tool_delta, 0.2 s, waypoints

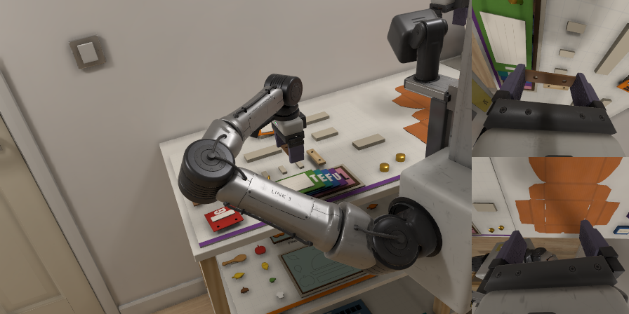R 544 411 1197, 0 100 0, 87 0 49, 94. L 47 589 936, 0 100 1, -29 -1 96, 79. Base. Camera 684, -9 53 84, 99 16 0

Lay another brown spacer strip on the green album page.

R500500500 L540464500500500500490 B500500500
